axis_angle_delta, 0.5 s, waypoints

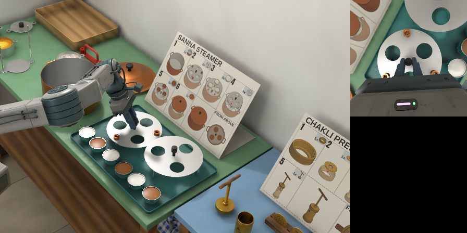R 573 -332 69, 11 -42 -90, -97 -24 -1, 19. Camera -628 -1066 1271, 70 33 -64, 49 -87 8

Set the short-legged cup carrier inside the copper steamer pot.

position: -0.1 4.8 10.5; rotation: 0.01 0.00 1.00 7.2; gripper: 0.0
